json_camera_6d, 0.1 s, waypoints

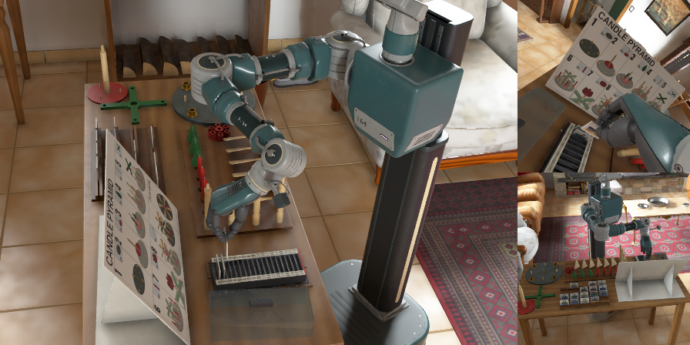R -70 133 1444, -11 78 61, -98 0 -18, 0, tips 15 41 125, 24 54 125, 7 55 125, -10 43 56, -22 42 51. Base. Camera 1155, 5 -78 -63
{"arm": {"position": [-0.070, 0.133, 1.444], "rotation": [0.143, 0.624, -0.768, -0.984, 0.005, -0.179], "gripper": 0.000, "thumb": [0.015, 0.041, 0.125], "index": [0.024, 0.054, 0.125], "middle": [0.007, 0.055, 0.125], "ring": [-0.010, 0.043, 0.056], "little": [-0.022, 0.042, 0.051]}, "base": [0.000, 0.000, 0.000]}

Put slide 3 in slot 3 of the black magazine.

{"arm": {"position": [-0.067, 0.144, 1.449], "rotation": [0.144, 0.621, -0.770, -0.984, 0.006, -0.179], "gripper": 0.000, "thumb": [0.016, 0.049, 0.122], "index": [0.023, 0.050, 0.124], "middle": [0.006, 0.050, 0.123], "ring": [-0.010, 0.044, 0.055], "little": [-0.021, 0.041, 0.052]}, "base": [0.000, 0.000, 0.000]}
